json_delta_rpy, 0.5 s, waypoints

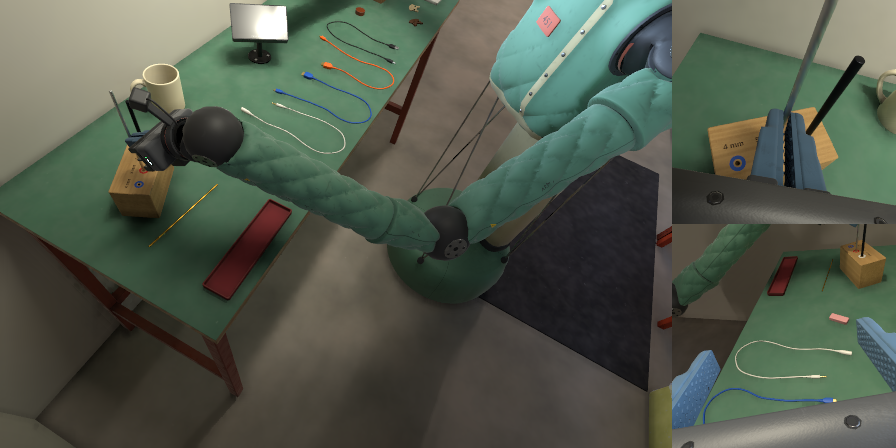R 678 -294 1099, 40 84 -37, 90 -43 3, 110. L 1085 61 987, 62 -59 -52, -68 -73 0, 4. Camera 966 617 1518, -28 -48 -83, -94 30 15

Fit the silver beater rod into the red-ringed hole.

{"right": {"position": {"x": 0.2, "y": -0.2, "z": -0.2}}, "left": {"position": {"x": 0.1, "y": 0.1, "z": -41.4}, "grip": 0.00}}
